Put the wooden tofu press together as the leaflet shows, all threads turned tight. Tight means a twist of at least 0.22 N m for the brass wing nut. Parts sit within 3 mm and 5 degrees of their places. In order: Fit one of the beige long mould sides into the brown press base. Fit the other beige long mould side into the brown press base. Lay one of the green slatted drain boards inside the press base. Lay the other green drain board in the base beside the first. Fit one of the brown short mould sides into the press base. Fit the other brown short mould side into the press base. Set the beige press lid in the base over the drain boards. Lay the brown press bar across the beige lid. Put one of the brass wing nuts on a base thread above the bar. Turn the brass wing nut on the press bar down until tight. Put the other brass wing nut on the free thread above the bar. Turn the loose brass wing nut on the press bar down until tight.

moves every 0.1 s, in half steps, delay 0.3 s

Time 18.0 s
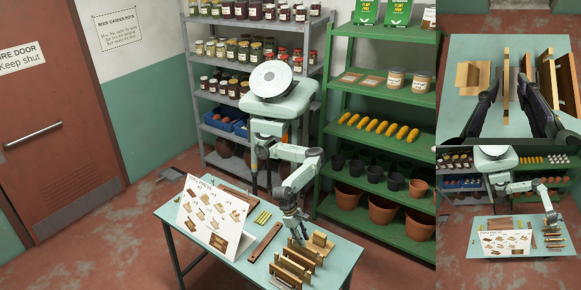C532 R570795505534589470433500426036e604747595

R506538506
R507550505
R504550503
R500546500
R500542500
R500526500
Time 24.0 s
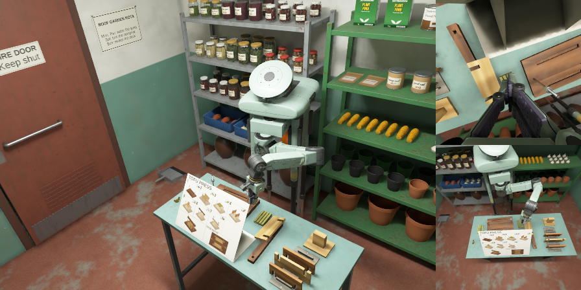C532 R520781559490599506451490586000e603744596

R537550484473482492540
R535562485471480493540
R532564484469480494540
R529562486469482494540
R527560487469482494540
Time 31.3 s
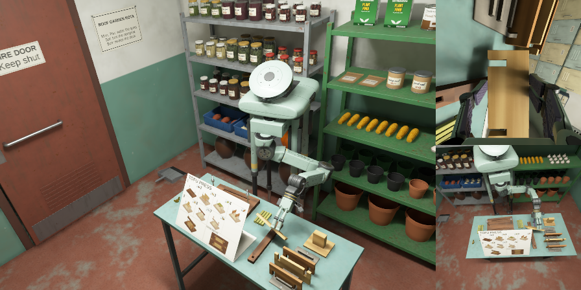C532 R545802533450563441478425438077e629799633

R509500491513482532500
R509500491514484533500
R508500489514484533500
R508500489516484532500
R507500492516486532500
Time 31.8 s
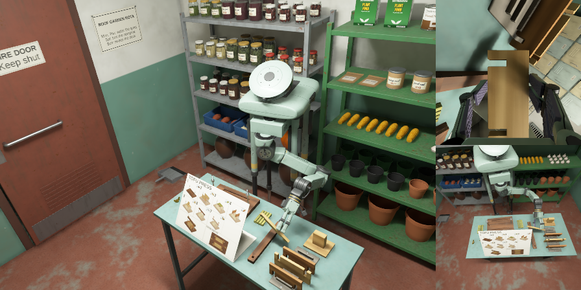C532 R548802531443554439511431428077e627808636

R509500491516486532500
R509500491517486534500
R509500491517486534500
R509502491517488534500
R509502491517488534500
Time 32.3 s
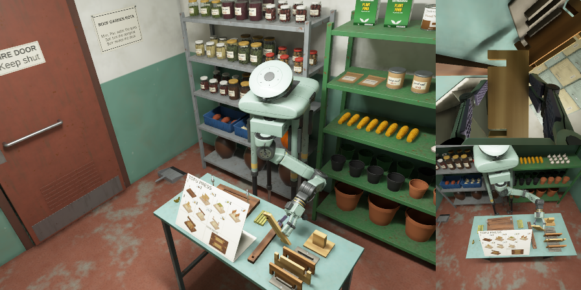C532 R549802528436546438537448423077e623816638

R507504492519488533500
R507504492519490533500
R507504492518492531500
R509506491516492528500
R509508491513494523500
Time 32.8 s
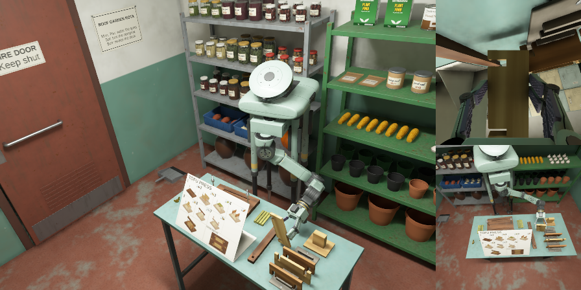C532 R552803526431535437560479423077e619824640

R506506494507496512500
hold
R498500501500500500500
hold
R500502500
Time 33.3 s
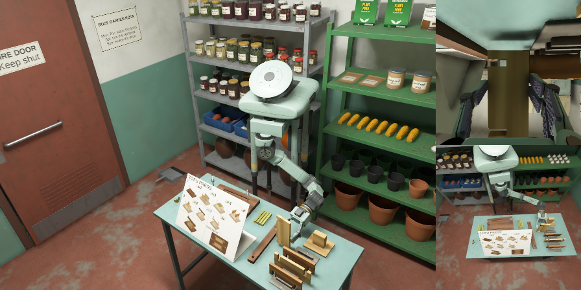C532 R554805524428528437566500425077e615829641

R500508500
R500514500
R500516500498498501500
R500516500
R498516501
R500516500
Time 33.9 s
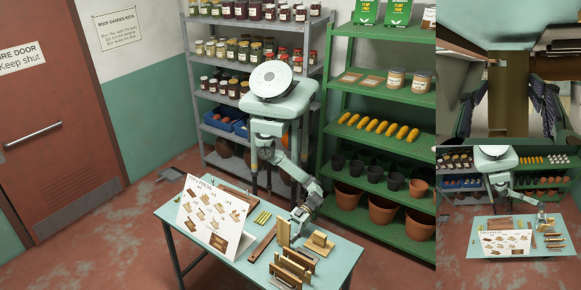C532 R553806524428528437566500425077e614829642

R502512499
hold
R500502500
hold
R500502500502500499517
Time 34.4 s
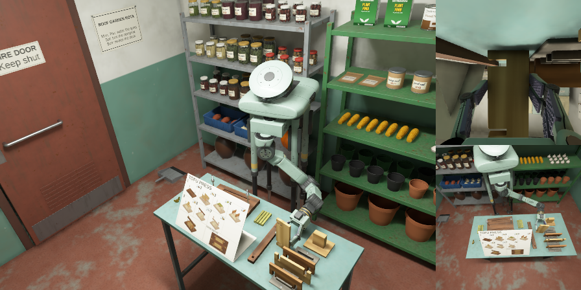C532 R553810524428527436566499425077e612832643

hold
hold
hold
hold
hold
hold
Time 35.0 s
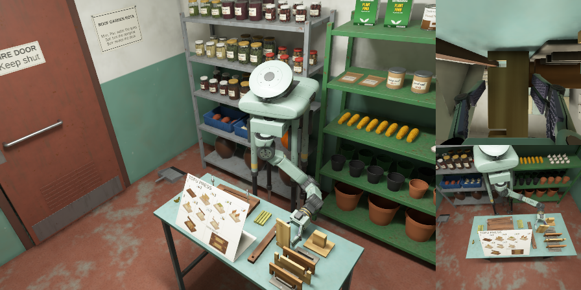C532 R553810524428527436566500425087e613832643

hold
R519492517
R537486534
R546482541
R537486534500500500500
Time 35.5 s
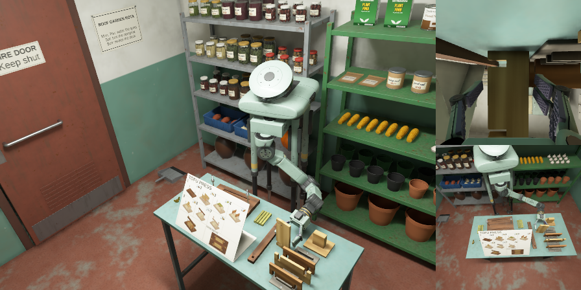C532 R553810524428527436566500425095e613832643

R522492520
R508498507
hold
hold
hold
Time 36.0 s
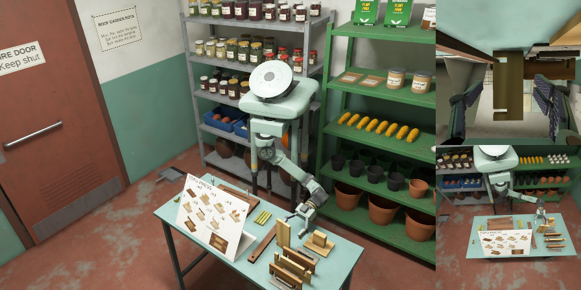C532 R562807532428527436567500425095e614832651

hold
hold
hold
hold
hold
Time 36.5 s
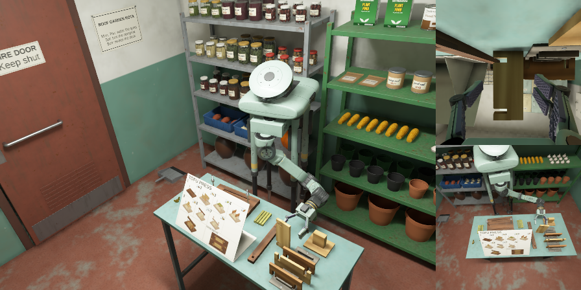C532 R562807532428527436566500425095e614832651

hold
R495480503494498485460
R491460505491498471460
R492452507488498463460
R494460506487498461460
R491462505487500461460
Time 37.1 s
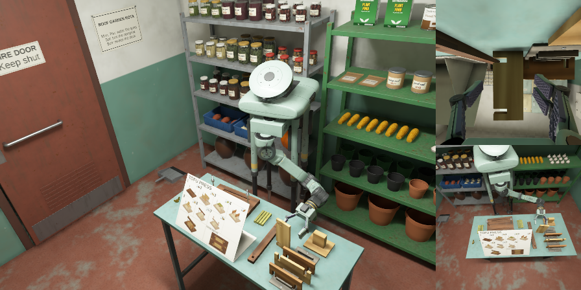C532 R562806532429529435567496426093e615831650

R491462505488500463465
R491464505488500463500
R491464505489502460500
R489462504491502459500
R489464504492502461500
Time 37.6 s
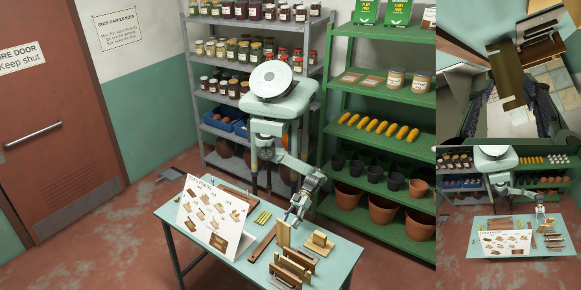C532 R560794533443544431561466428053e625816646

R489464504492502461500
R489464504492504461500
R485466506492504461500
R484466504494504460500
R483466503495504462500
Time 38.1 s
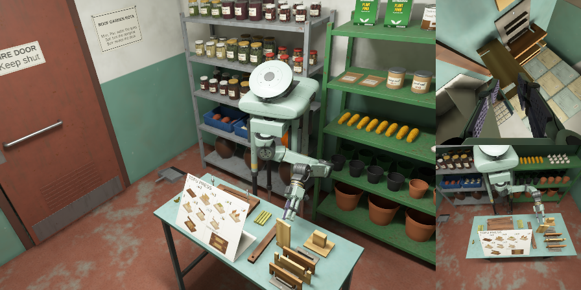C532 R557786534458555427545443431036e632797639

R481466504496504461500e498406467
R478468505495504459500
R475472505498504460500
R471476502498506460500
R469480501498506460500
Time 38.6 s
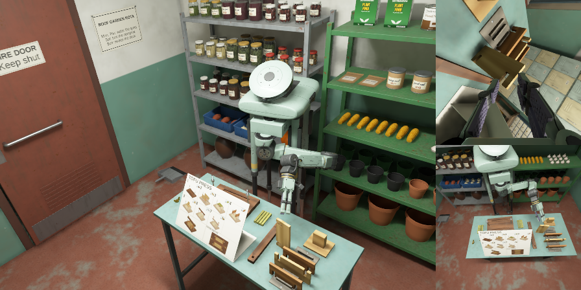C532 R553776536479563425516426434036e633775630

R464490502500506459500
R463500500501504461500
R464510497501504461500
R469516497501506461500
R470522496503506460500e447454454
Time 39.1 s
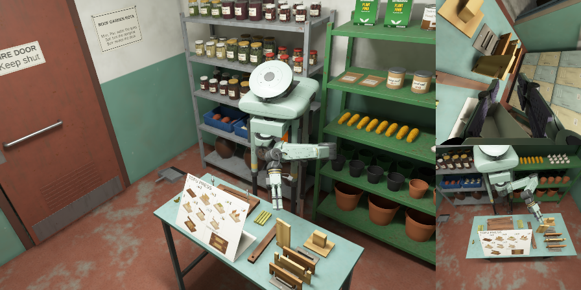C532 R546770537497565424488424436036e626753619

R476528495504504461500e449484446
R479532496505504460500e446490445
R482536496504504459500
R485536497504504459500
R487536498507504459500
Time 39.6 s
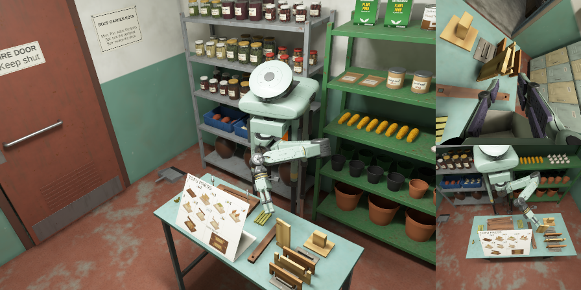C532 R537775536519563425456437436036e613740606

R494536497508504461500
R495536496508504461500
R498538497509502463500
R503538496511502462500
R510536497511502462500
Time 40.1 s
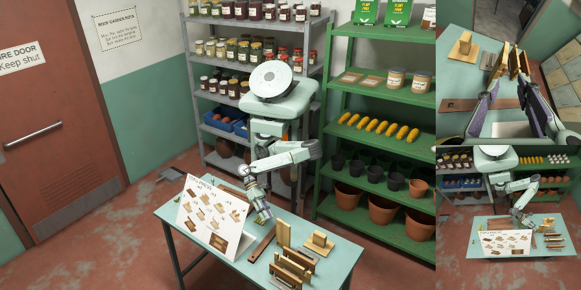C532 R534784535539556427435461435036e598735596

R516534500510502465500
R522528502507500471500
R526522501505500481500
R519514501504500491500
hold
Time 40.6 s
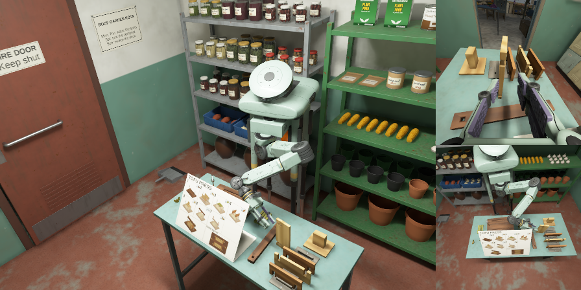C532 R535793534554547430425489435036e585733589

hold
hold
R510506490
R522514478
R527518474
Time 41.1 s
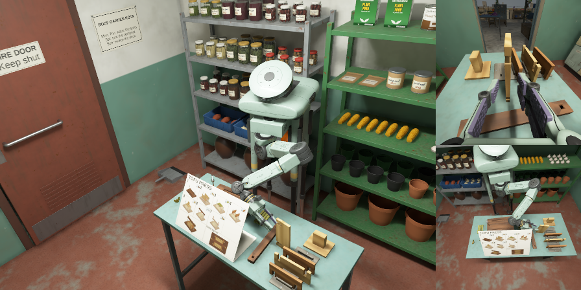C532 R539797534559542431424500435036e584733588

R524518473
R524518473
R523516476
R513510486
R504504495
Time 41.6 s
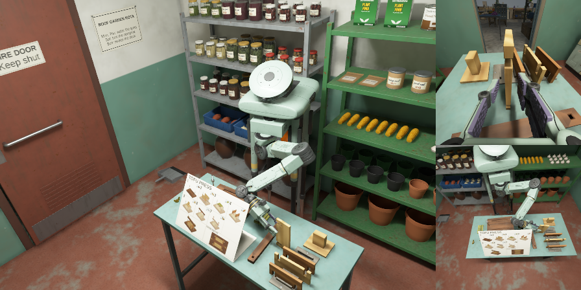C532 R544801528559542432424500434036e587735589

hold
R500498500500500500464
hold
hold
hold
hold
